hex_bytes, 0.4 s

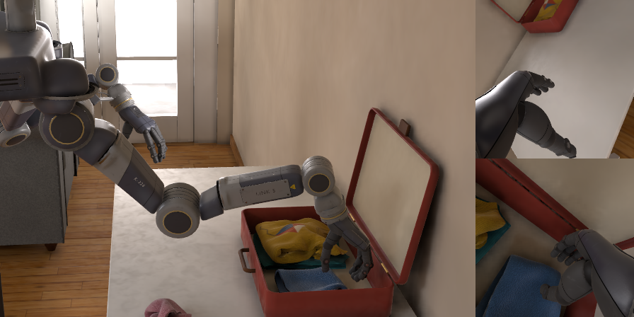R 239 793 1444, -21 98 -3, 97 22 13, 49, tips 15 15 124, 21 78 125, 4 79 125, -13 79 122, -28 81 109. L -262 736 1981, 0 100 0, -89 0 46, 96, tips 15 13 123, 21 -106 124, 4 -107 125, -13 -107 121, -28 -104 102. Base. Camera 858, 1 35 94, 100 -2 0

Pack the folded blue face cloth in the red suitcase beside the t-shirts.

8027C96AE74E7FD7FD7BE800800800800800800800800800800800800800800800800800800800800800000800800800800800800800800800800800800800800800800800800
